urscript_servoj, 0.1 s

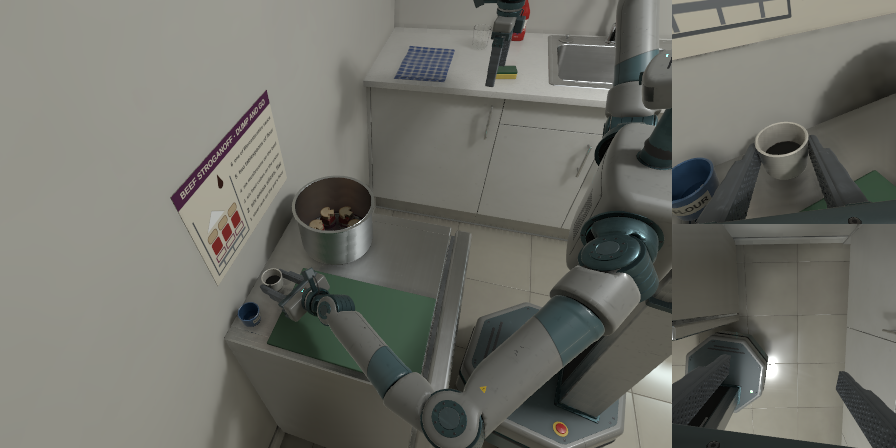R joints -15 131 39 109 -47 92 -140, 450 -354 343, 0 0 -100, 0 -100 0, 128. L joints 55 63 -63 94 -147 23 45, 809 428 42, 91 -19 -36, -21 -98 0, 56. Torso joints 621. Base. Camera 282 869 939, 38 -57 -73, -88 -48 -9
servoj([-0.2650, 2.2856, 0.6880, 1.8958, -0.8193, 1.6137, -2.4499]) # right
rq_move(0) # right
servoj([0.9589, 1.0974, -1.1061, 1.6407, -2.5637, 0.4001, 0.7804]) # left
rq_move(144) # left
set_torso([0.621])
set_base([0.000, 0.000, 0.0000])

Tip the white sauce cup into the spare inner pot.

servoj([1.0739, 1.1261, -1.1366, 1.7129, -2.4289, 0.4786, 0.7043]) # left
rq_move(152) # left
set_base([0.000, 0.000, -0.0004])
